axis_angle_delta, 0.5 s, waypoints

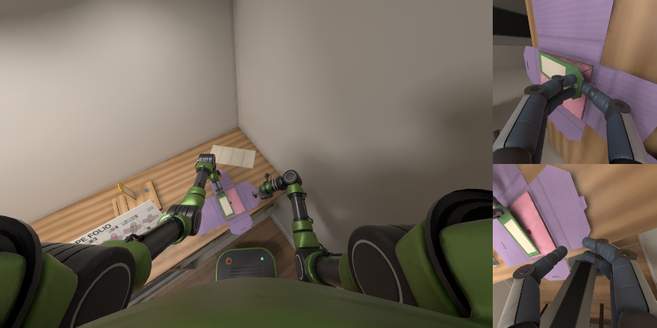R 433 -96 907, 3 33 -94, 8 -94 -33, 22, tips 0 -20 146, 12 19 147, -12 19 147. L 489 132 858, -60 -27 -75, 69 31 -66, 4, tips 0 15 147, 12 -6 146, -12 -6 146. Base. Camera 103 -4 1776, 53 -3 -85, -6 -100 0

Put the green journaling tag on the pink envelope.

right position: 0.0 0.0 0.0; gripper: 2.3; thumb: 0.0 0.0 0.0; index: 0.0 0.0 0.0; middle: 0.0 0.0 0.0
left position: 0.1 -0.1 -0.6; rotation: 0.47 -0.88 0.03 1.2; gripper: 0.0; thumb: 0.0 -0.9 -0.4; index: 0.0 0.3 0.0; middle: 0.0 0.3 -0.1
